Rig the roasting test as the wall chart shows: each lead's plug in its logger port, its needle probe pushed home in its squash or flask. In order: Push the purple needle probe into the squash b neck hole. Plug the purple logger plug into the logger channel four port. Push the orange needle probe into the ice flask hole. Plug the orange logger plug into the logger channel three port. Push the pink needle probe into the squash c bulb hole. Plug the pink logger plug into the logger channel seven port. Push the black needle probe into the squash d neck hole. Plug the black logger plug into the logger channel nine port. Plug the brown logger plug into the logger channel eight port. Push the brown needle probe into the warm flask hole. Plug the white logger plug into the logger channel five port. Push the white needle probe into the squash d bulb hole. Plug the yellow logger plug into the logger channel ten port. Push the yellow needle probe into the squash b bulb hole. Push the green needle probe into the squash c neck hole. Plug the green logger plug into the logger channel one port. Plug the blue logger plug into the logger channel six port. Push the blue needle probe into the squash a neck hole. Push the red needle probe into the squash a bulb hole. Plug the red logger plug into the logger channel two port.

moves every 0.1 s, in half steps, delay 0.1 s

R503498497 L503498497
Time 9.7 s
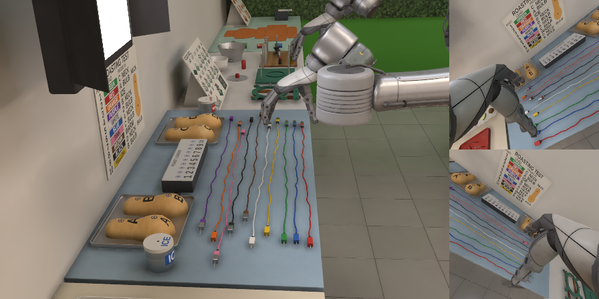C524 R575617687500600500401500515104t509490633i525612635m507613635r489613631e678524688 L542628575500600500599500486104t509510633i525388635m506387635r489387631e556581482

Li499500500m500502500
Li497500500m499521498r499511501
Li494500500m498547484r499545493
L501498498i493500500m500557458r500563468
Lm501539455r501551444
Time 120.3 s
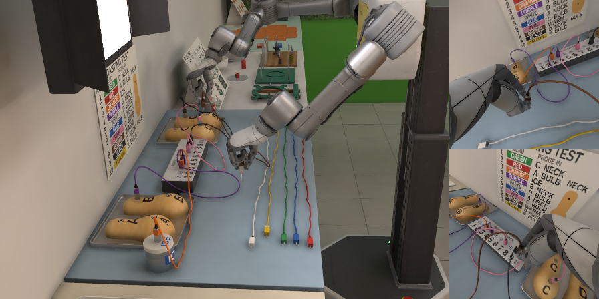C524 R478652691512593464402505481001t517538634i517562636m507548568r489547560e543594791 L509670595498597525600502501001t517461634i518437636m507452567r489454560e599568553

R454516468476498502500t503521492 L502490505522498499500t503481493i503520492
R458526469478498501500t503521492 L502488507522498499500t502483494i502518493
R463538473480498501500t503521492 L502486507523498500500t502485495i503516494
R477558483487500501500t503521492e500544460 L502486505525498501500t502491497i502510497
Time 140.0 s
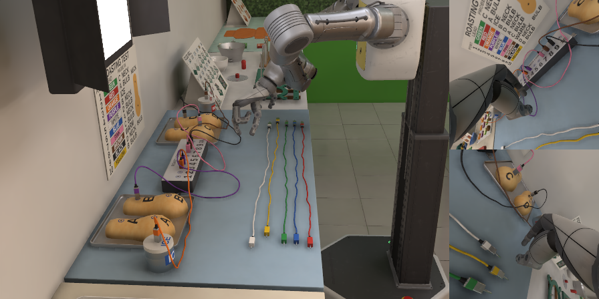C524 R539684758505592538401500513012t515530634i516571635m507547580r489543571e573628823 L514665644493592463600507498013t515470634i517429636m507453580r489457571e545572588

R506506479517500496500e430450446 L501508389477502500500e561518433
R504504482518500498500e418422440 L503508390477502500500e563514440
R505504487518500498500e425422433 L503508390477504500500e560506448
R504504489516502497500e438436432 L503508390477504500500e562508448
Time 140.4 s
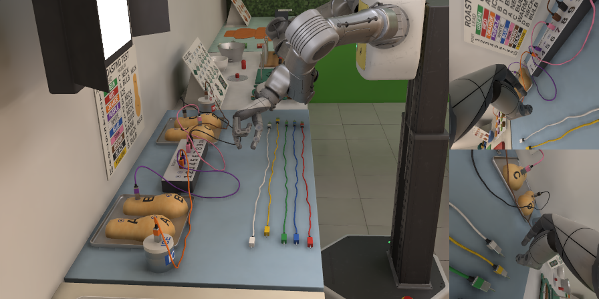C524 R539685754506585552401499513012t515530634i516571635m507547580r489543571e556615808 L514667617493584446600505494013t515470634i517429635m507453580r489457571e561574570

R505504487516502497500e449450430 L505508391477504500500
R506504485517500496500e456460428 L505508391477504500500e560506460
R506506485517500496500e463466428 L502506392477504500500e559508462
R505506487516502497500e469470429 L503508390477504500500e551502472
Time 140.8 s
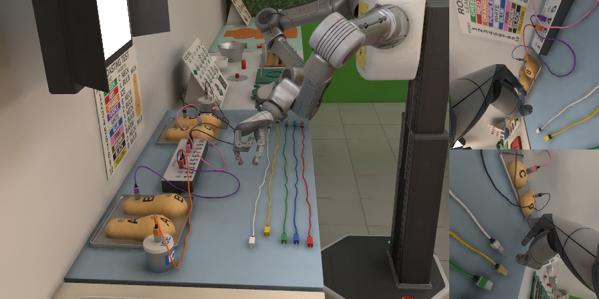C524 R540686751508578562401500513012t515530634i516571635m507547580r489543571e546607793 L514669593491574433600503491013t515470634i517429635m507453580r489457571e574576561

R505504487518500498500e475476431 L502512392478504501500e539494481
R503504486518500498500e479482430 L502516396480504501500e536502484
R503506486516500497500e483484432 L503522405483502500500e532512484
R505506487516500497500e487488433 L504528416487502500500
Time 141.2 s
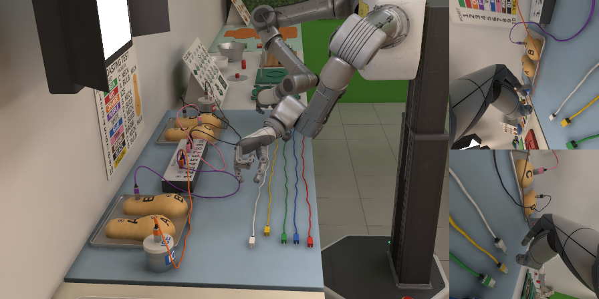C524 R540687749509571570401499514012t515530634i516571635m507547580r489543571e542603782 L514671573490564424599502488013t515470634i517429635m507453580r489457571e581575558

R505506487516500497500e490492441 L503536429489502500500
R504504489513500499500e494494449 L502542439
R503502491509500499500e495490456 L501548445496502500500
R504502495507500498500e496490464 L504550448
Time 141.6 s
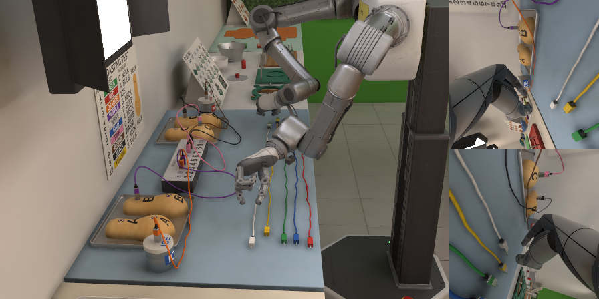C524 R541688746510562578401500514012t515530634i516571635m507547580r489543571e540601770 L513679556489558419599500487013t515470634i517429635m507453580r489457571e583579557

R503502497507500498500e497490469 L505542457497500501500
R503500497e498490471 L502530471497500501500
Re499490480 L501514485
hold
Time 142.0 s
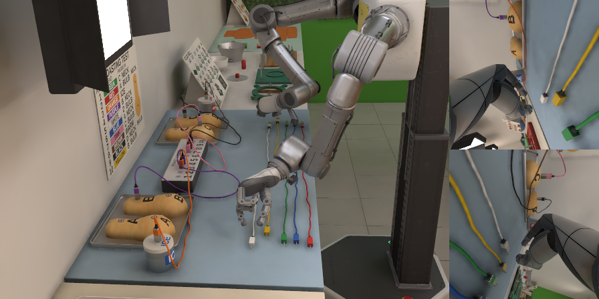C524 R541689745511558581401500513012t515530634i516571635m507547580r489543571e539599763 L514688546489556418599500486013t515470634i517429635m507453580r489457571e582584557

R503500503500500500500
hold
R502498501
hold
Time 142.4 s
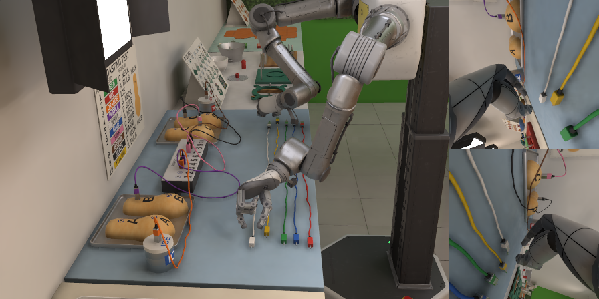C524 R541689745511558581401500514012t515530634i516571635m507547580r489543571e539599762 L514689546488556418599500486013t515470634i517429635m507453580r489457571e581584557

L501498503
R503498503 L500498504
hold
hold
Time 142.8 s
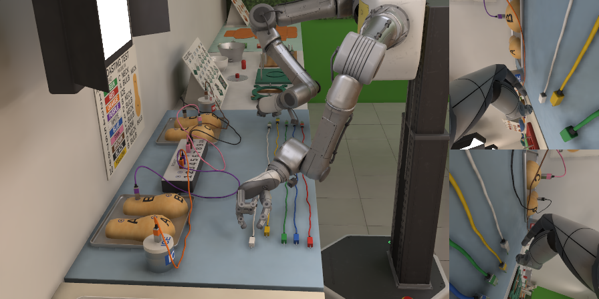C524 R541689745511558581401500514012t515530634i516571635m507547580r489543571e539598762 L513689546488556418599500486013t515470634i517429635m507453580r489457571e581584557

hold
R502510501 L502508501
R502524501 L503520499503498499500
R502534501 L501532496
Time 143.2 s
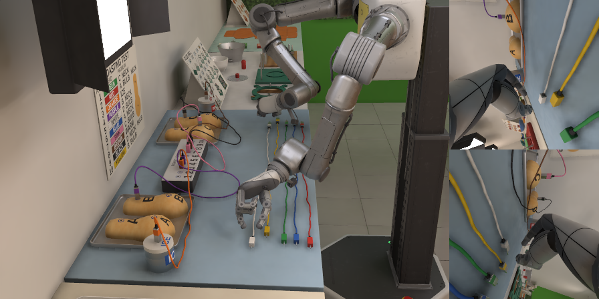C524 R542690745511558581401500514012t515530634i516571635m507547580r489543571e539600762 L513691546489556418599500486013t515470634i517429635m507453580r489457571e580586558

R502538501502502501500 L501538498
R502536501 L502536501
R502530501 L503526503
R504516501 L504512501
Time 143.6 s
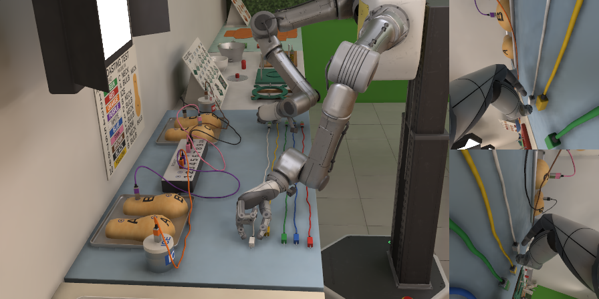C524 R541697745512557581401500515012t515530634i516571635m507547580r489543571e540606760 L513698545489557418599500487013t515470634i517429635m507453580r489457571e578590559

L503502503
hold
hold
hold
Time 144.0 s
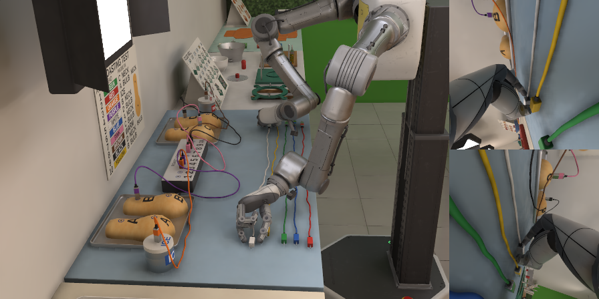C524 R542699745512557581401500514012t515530634i516571635m507547580r489543571e541607760 L513700546489557418599500487013t515470634i517429635m507453580r489457571e578592559

hold
R501500503
hold
R503500503
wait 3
Rt500503500i500497500 Lt501496500i500503500
Rt501505500i501496500 Lt501495500i500505500
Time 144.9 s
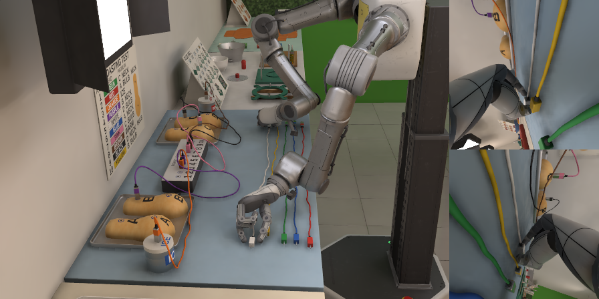C524 R542700745512557581401500514012t515531634i516571635m507547580r489543571e541607760 L513700546489557418599500487012t515470634i517429636m507453580r489457571e578592559

Ri501496500 Lt501495500i500505500
Rt501504500i501495500 Lt501495500i501505500
Rt500504500i500495500 Lt501496500i501505500
Rt500504500i500495500 Lt501496500i501506500
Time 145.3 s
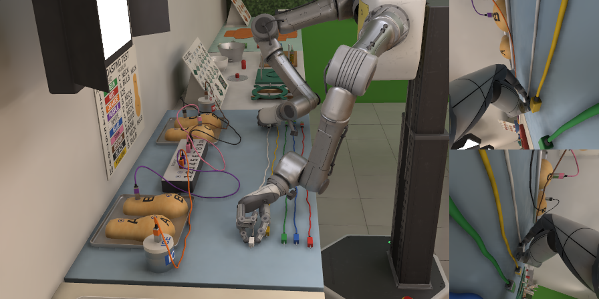C524 R541700745512557581401500514005t516536634i517567636m507547580r489543571e541607760 L513699546489557418599500487003t516464634i517435636m507453580r489457571e578592559

Rt501504500i501494500 Lt500496498i500505498
Rt500505498i501494498 Lt501488496i502512495m500500497r500500497
R501500503t501513495i502486494m500500497r500500498 Lt501487495i502512495
Rt502521492i504479491r500500497 Lt501490497i501509497m500500496r500500497
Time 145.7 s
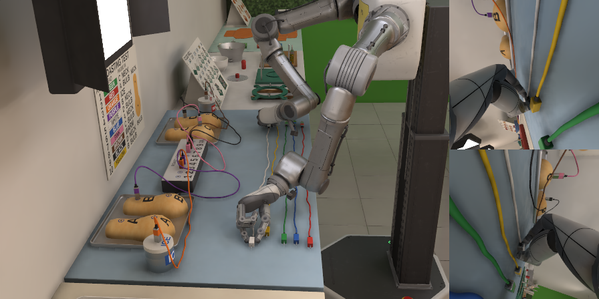C524 R542700745512557581401500514002t516537634i517564636m507547580r489543571e541607760 L513700546489557418599500487001t516463634i517437635m507453578r489457570e578592559

R501492498t502520492i503481492m500500496r500500497 L502490505t501490497m500500497r500500497
R501478492t502522492i503480492m500500497r500500497 L504474512t500490497m500500497r500500497
R497458484t502518493i503483493m500500497r500500497e492460482 L502456522502500501500t501490497m500500497r500500497
R495440479496500500500t501511496i502489496m500500497r500500497e488430468 L503440533504500500500t501490497m500500497r500499497
